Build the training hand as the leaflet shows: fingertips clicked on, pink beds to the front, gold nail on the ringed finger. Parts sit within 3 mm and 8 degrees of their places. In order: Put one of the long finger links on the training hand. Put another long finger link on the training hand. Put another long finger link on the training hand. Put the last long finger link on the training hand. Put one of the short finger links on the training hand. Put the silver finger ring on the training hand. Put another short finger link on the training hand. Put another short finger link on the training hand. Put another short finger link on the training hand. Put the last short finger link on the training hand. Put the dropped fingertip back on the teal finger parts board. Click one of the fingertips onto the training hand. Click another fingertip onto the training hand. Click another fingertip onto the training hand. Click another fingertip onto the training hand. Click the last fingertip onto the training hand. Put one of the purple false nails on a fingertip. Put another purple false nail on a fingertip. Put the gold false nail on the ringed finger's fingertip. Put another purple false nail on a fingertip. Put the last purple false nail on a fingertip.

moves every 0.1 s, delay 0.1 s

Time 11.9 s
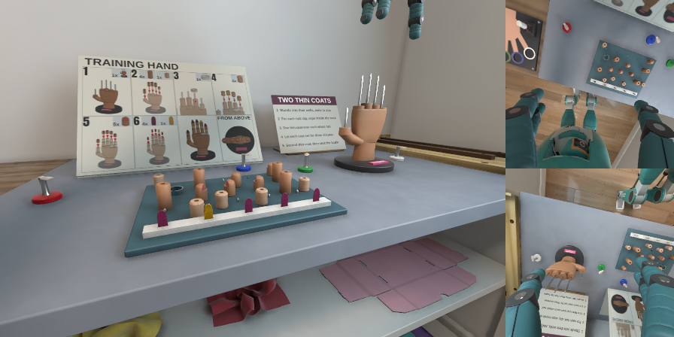C515 R561463355500600500418500443126t500425646i512574647m488574647e604420296 L466459308500600500582500557126t500575645i512426647m488426647e419416252 E465515

hold
R500497500e499495498 L500497500
R500491499e497484494 L500491499e499499503
R501483499501500500500e496474492 L501483499e498496505
R500476499501500501500e496469492 L501476499501500501500e501489503
R500471499e496468493 L501471499e504483501
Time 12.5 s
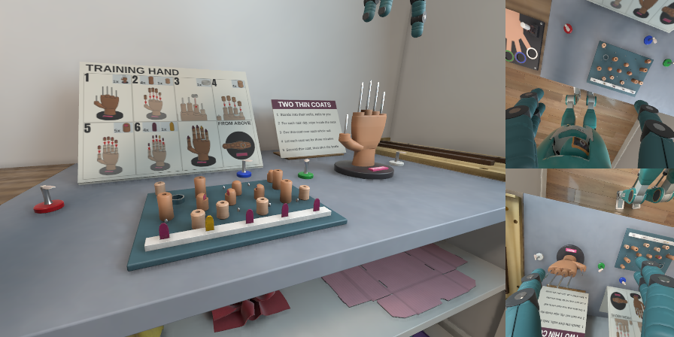C515 R560466352500600500418500443126t500425646i512574647m488574647e603422291 L466462305499600500582500557126t500575645i512426647m488426647e418423250 E465515

R501471499e496470495 L500470499e504482499
R501475500501500500500e499473496 L500474499501500500500e504481498
R500479500e501476498 L500480500e504481497
R500479500e501476498 L501480500e505481496
R500479500e500475498 L500480500e506481496
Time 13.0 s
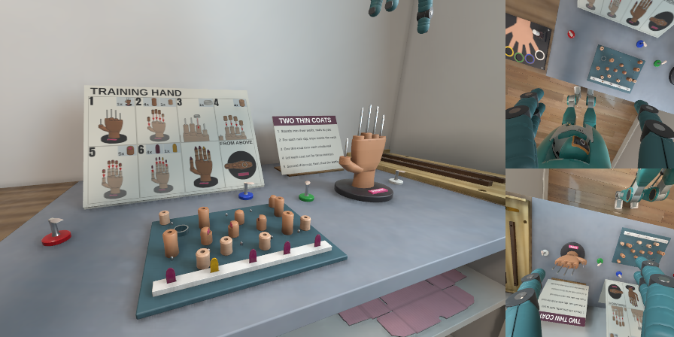C515 R562463350500600501417500444126t500425646i512574647m488574647e603418287 L467459303499600501583500556126t500575645i512426647m488426647e421424248 E465515

R499480500e499474498 L500480500e507481495
R499483500e498474499 L499483500e507484495
R499489502499500500500e496473499 L499490501499500500500e507487495
R498499503e493480501 L498500503498500499500
R498504503499500499500 L498504503
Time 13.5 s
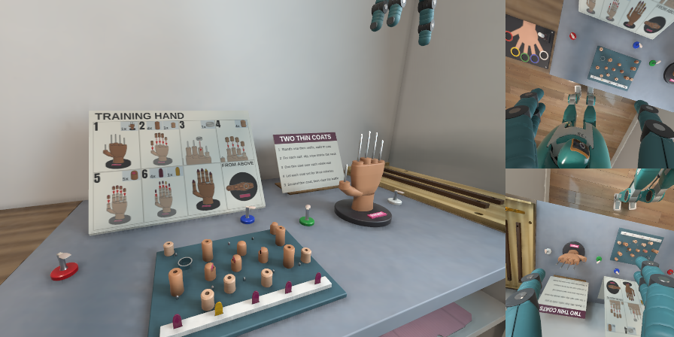C515 R565468349500600500418500443126t500425646i512574647m488574647e605418285 L472464301499600501582501557126t500575645i512426647m488426647e429429243 E465515

hold
L500498500
hold
hold
B495497500
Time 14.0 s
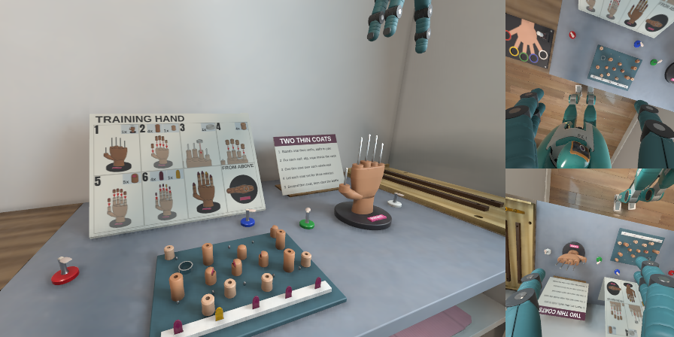C515 R565471349501600500418500443126t500425646i512574647m488574647e604417286 L471468302500600499582501557126t500575645i512426647m488426647e430431243 E465515

B486489500
B475481500
B469477500
B470478500
B477483500
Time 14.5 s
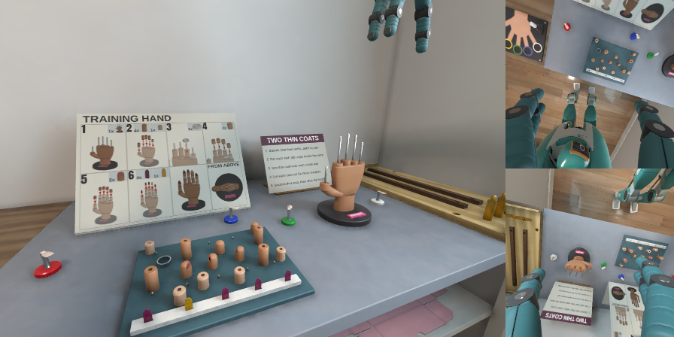C515 R567471348501600500417500444126t500425646i512574647m488574647e602417285 L472466301499600500583501556126t500575645i512426647m488426647e428431244 E465515

L495501502 B489492500
hold
hold
hold
hold
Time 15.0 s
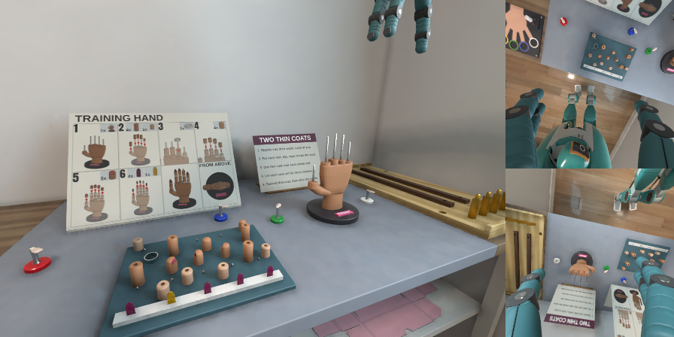C516 R560473353501600499417500444126t500425646i512574647m488574647e599419289 L466469307500600499583500556126t500575645i512426647m488426647e425433248 E465515

hold
hold
hold
E501501
E510510
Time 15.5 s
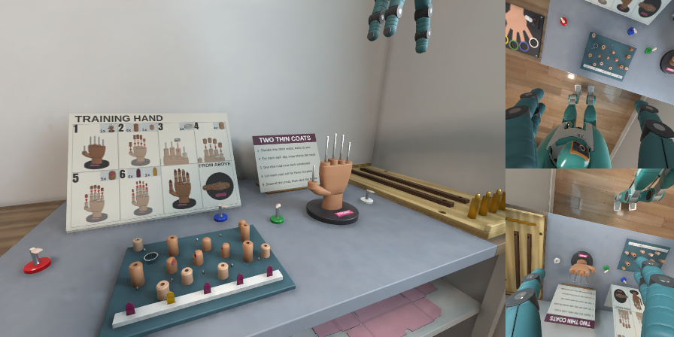C516 R561473353501600500417500444126t500425646i512574647m488574647e599419289 L466469307500600500583501556126t500575645i512426647m488426647e425433248 E465515

E523524
E529531
E523524
hold
hold
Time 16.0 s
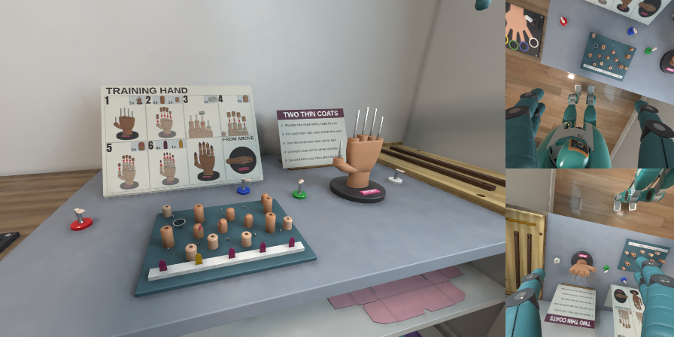C521 R574470344501600500412500452126t500425646i512574647m488574647e606416277 L476466307500600500588501548126t500575645i512426647m488426647e429430253 E471521

hold
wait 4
R500500500500499500500
R500500499500498500500
R501501499500496501500
R501501499500494501500
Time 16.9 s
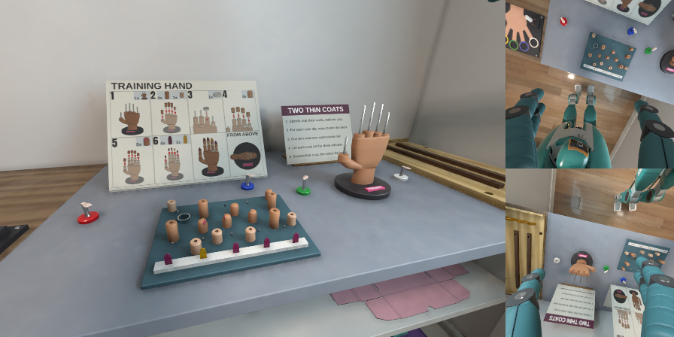C523 R577469340501600500411500453126t500425646i512574647m488574647e608415272 L478465306500600500589501545126t500575645i512426647m488426647e429429254 E472522

R502501498499492501500e503502499
R502502497499489501500
R501503497500487502500e506504498
R501503497500485502500
R502503496500483502500e508506499
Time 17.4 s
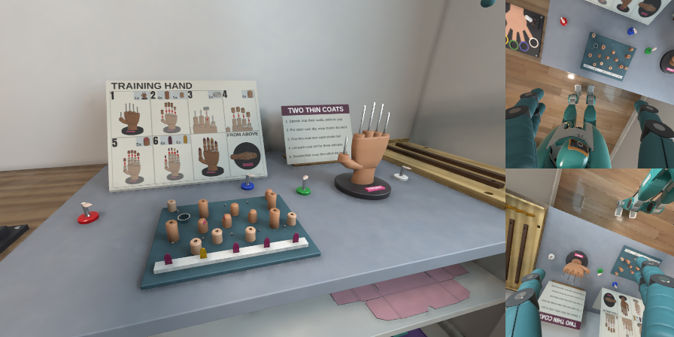C523 R578470339498600499421498439126t500425646i512574647m488574647e610417272 L478465306500600500589501545126t500575645i512426647m488426647e429429254 E472522

R502504495500481503500e508506499
R501504495500479503500e509507499
R500505495500477503500e509509501
R499506495500475504500e509510501
R498507495500473504500e509511502
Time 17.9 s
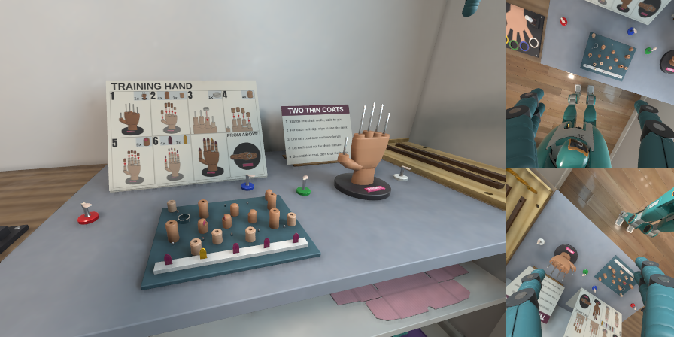C523 R578472337494600497449494414126t500425646i512574647m488574647e615421271 L478465306500600500589501545126t500575645i512426647m488426647e429429253 E472522

R497506495501471504500e509512502
R496507494501469505500e509512503
R494509494501467505500
R493507494503466505500
R492508494503464505500
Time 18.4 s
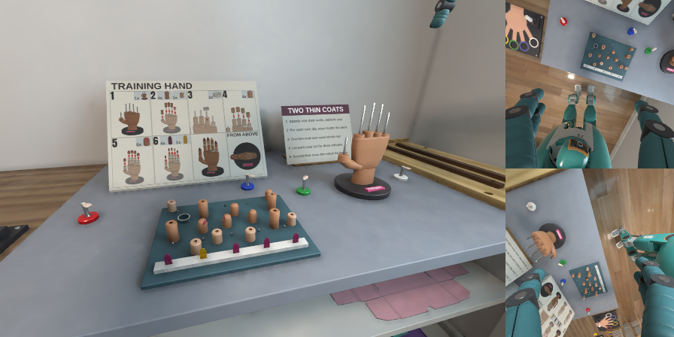C523 R576476334487599493503494400126t500425646i512574647m488574647e620428273 L478465306500600500589501545126t500575645i512426647m488426647e429429253 E472522

R490507494503463506500
R488508494503461506500e505516509
R487508494504460506500e505517510
R485507493505459506500e503516510
R484506493506458507500e502514510
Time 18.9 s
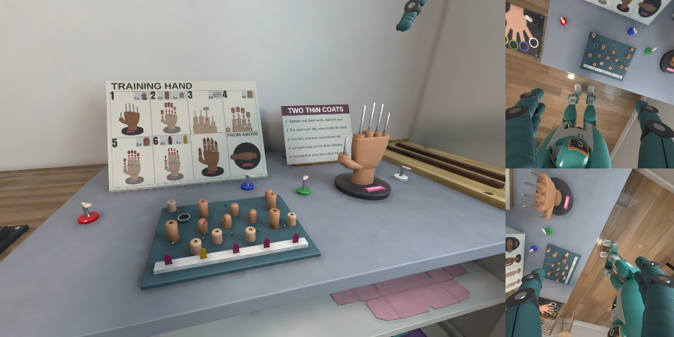C523 R570481330483598489568503427126t500425646i512574647m488574647e623436276 L478465306500600500589501545126t500575645i512426647m488426647e429429254 E472522

R483507493506457507500
R482504493506457507500
R481505493506457506500
R480503493507456506500
R480502492507456506500e494508513
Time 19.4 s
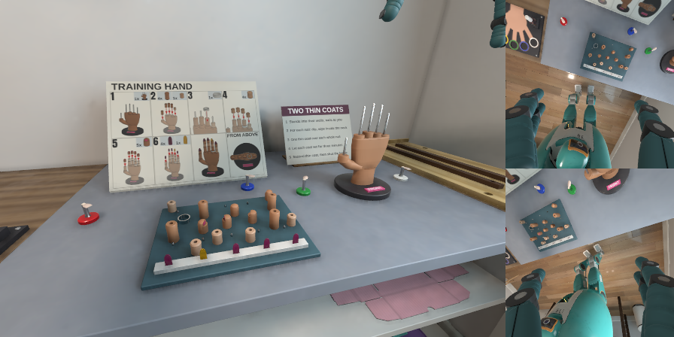C522 R560484329481597485598519500126t500425646i512574647m488574647e622444286 L477466308500600500589501546126t500575645i512426647m488426647e429430255 E472522

R480501491507456506500
R479500490508453507500
R480500491508455506500e491504513
R481500492508457505500e490503513
R481499491507458504500e490503513
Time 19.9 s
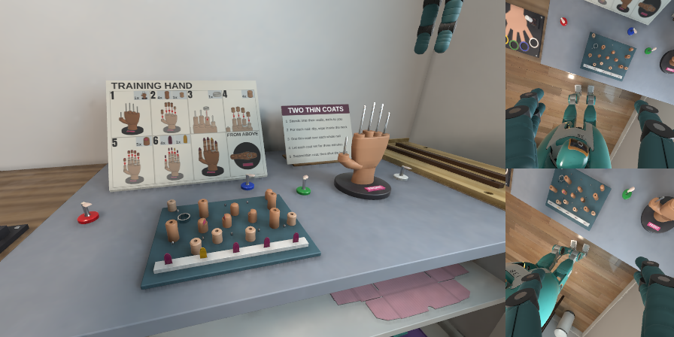C523 R550484322484597484564523573126t500425646i512574647m488574647e619447291 L478465306499600500589501545126t500575645i512426647m488426647e429429254 E472522

R482499491507459503500e488503514
R483497491507461503500e488500512
R484498491506462503500e489499510
R485497491506463502500e487498511
R486497491506464501500e488499511
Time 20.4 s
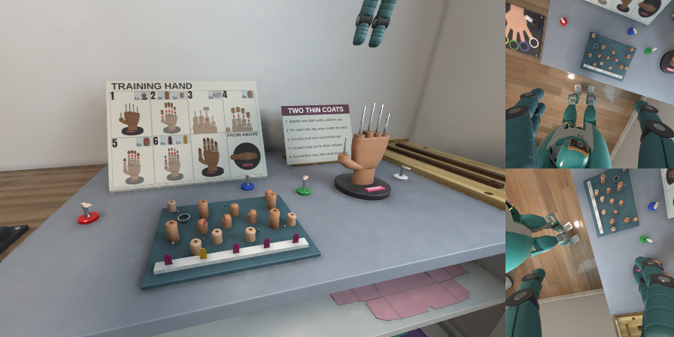C523 R540483317489598486494513599126t500425646i512574647m488574647e612448297 L478465306499600500589501545126t500575645i512426647m488426647e429429254 E472522

R487496492506466501500e490496509
R488498492505469501500e490496508
R489498493505471500500e489497508
R491497493505473500500e490496506
R491496493504475500500e491495505
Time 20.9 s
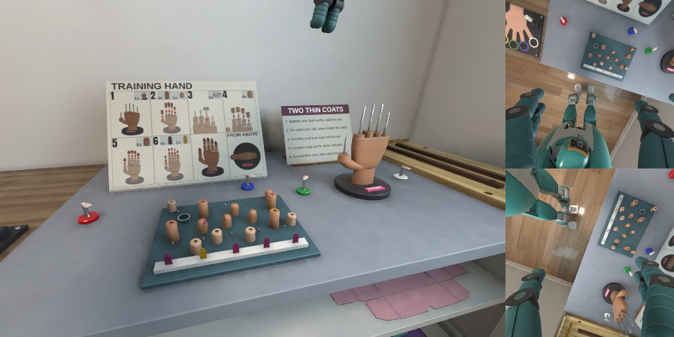C523 R533482313495600492437503578126t500425646i512574647m488574647e606446303 L478465306500600500589501545126t500575645i512426647m488426647e429429254 E472522

R493497494504477499500e490495505
R493498495504480499500e492495504
R494498496503483499500e493495503
R495498496502485499500e494497503
R497498497502488499500e495497502
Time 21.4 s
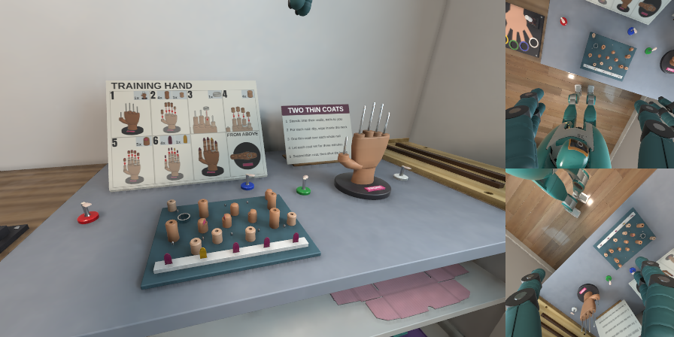C523 R529480310498600498411499546126t500425646i512574647m488574647e602443305 L478465306500600500589501545126t500575645i512426647m488426647e429429254 E472522

R498499498502490499500
R498499498501493499500
R498500499500496499500
hold
hold
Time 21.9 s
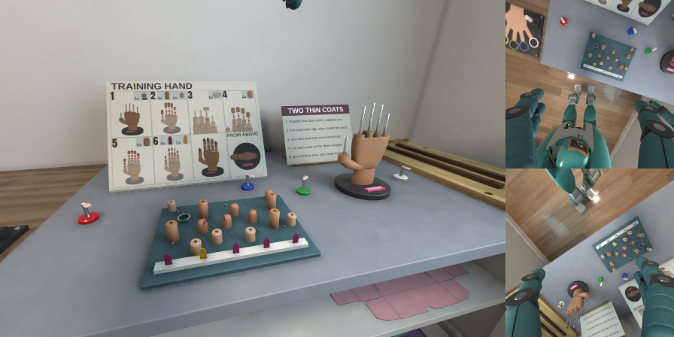C523 R528480309500600500405500530126t500425646i512574647m488574647e599443306 L478465306500600500589501545126t500575645i512426647m488426647e429429254 E472522

hold
Rt500506500i500494500m500494500
R499500502t500512500i500488500m500488500
R497500506500501500500t500511500i500489500m500489500
R496500509500502500500t500509499i500490499m500490499
R495500513500502500500t500507500i500489500m500489500
R493500516500502501500t500506500i500489500m500489500
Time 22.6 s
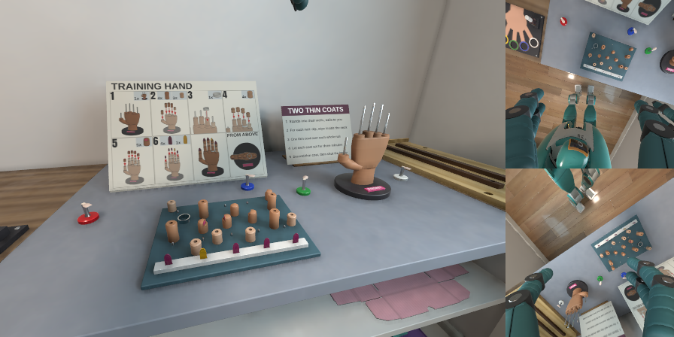C523 R527479311500600500405500532106t500438646i512560647m488560647e598443307 L478465306500600500589501545126t500575645i512426647m488426647e429429253 E472522

R492500516500503500500t500506500i500488500m500488500
R493500516501503500500t500507500i500489500m500489500
R493500516501503500500t500507500i500489500m500489500e491499504
R493500516500503500500t500508500i500488500m500488500e493498503
R492499516500503500500t500509500i500488500m500488500
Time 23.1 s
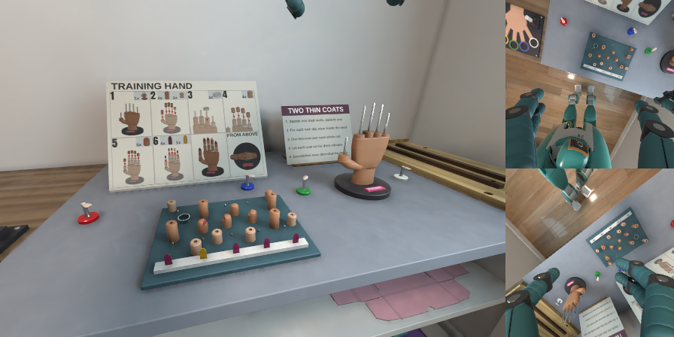C523 R523480319500600500407500536081t500447646i512545647m488545647e593444310 L478465306499600500589501545126t500575645i512426647m488426647e429429253 E472522

R492500516500503500500t500509500i500488500m500488500
R492500517t500509500i500488500m500488500
R493502517501502501500t500509500i500489500m500489500
R493507516501503501500t500512500i500494500m500494500
R493514516500503500500t500512500i500496500m500496500
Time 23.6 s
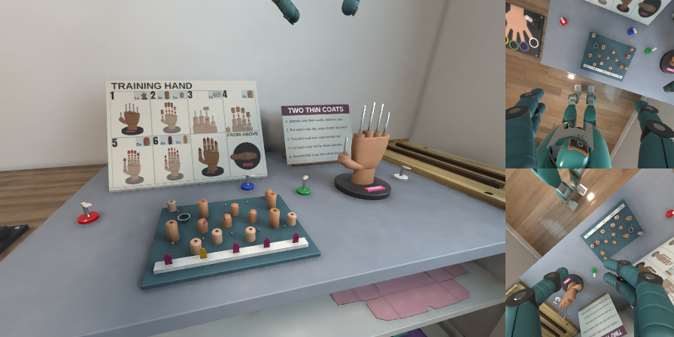C523 R519480329500600500409500541048t500461646i512526647m488526647e588445312 L478465306499600500589501545126t500575645i512426647m488426647e429429254 E472522

R492525516500503500500t500513500
R492535517500503500500t500508498i500493498m500493498
R492542517500503500500t500503500i500499500m500499500
R492545517501503500500t500502500
R492546517501503500500
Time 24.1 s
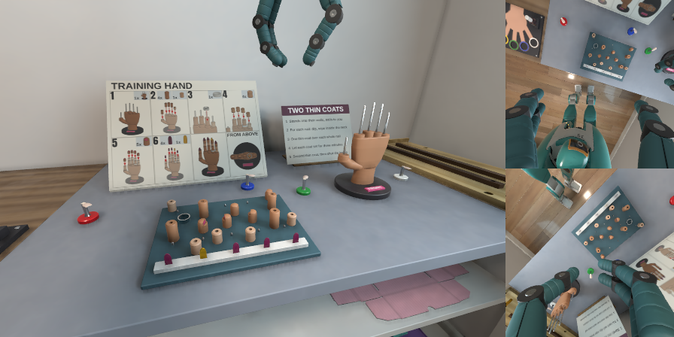C523 R515495338500600499411500546026t500476645i512519646m488519646e585452315 L478465306500600500589501545126t500575645i512426647m488426647e429429254 E472522

R492546517500503501500t500501500e494517505
R492546516500503501500i500501500m500501500
R493545516501503500500
R493545516501503500500
R493544515
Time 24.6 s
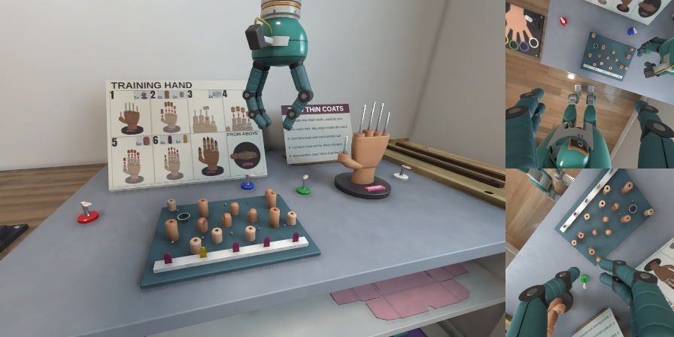C523 R511519347500600500414500551028t500477646i512522647m488522647e580462319 L478465306500600500589501545126t500575645i512426647m488426647e429429254 E472522

R495539512500502501500
R496530508
R498519504
R499510501
hold
